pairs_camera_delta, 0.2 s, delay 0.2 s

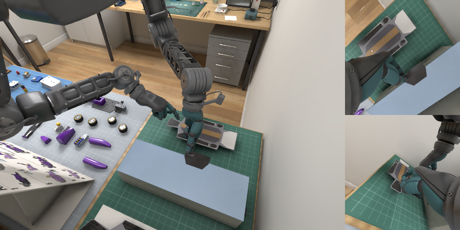R -40 12 752, 20 71 67, 90 14 -42, 0, tips 33 78 95, 29 110 121, 6 40 64, -10 38 58. L 54 110 604, -31 95 -8, -32 -19 -93, 0, tips 15 -42 124, 16 -53 126, 7 -45 63, -10 -42 56. Base. Camera 1470, -2 -67 -74

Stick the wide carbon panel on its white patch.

R: position x=+0 y=+0 z=+0 thumb thumb_x=+0 thumb_y=+0 thumb_z=+0 index index_x=+0 index_y=+0 index_z=+0 middle middle_x=+0 middle_y=+0 middle_z=+0 ring ring_x=+0 ring_y=+0 ring_z=+0 | L: position x=+0 y=-1 z=-4 rotation rx=-0.1 ry=+0.0 rz=+0.0 thumb thumb_x=+1 thumb_y=-10 thumb_z=-4 index index_x=+2 index_y=+12 index_z=-4 middle middle_x=+0 middle_y=+0 middle_z=+0 ring ring_x=+0 ring_y=+0 ring_z=+0 | base forward=+0 left=+0 turn_left=+0.0
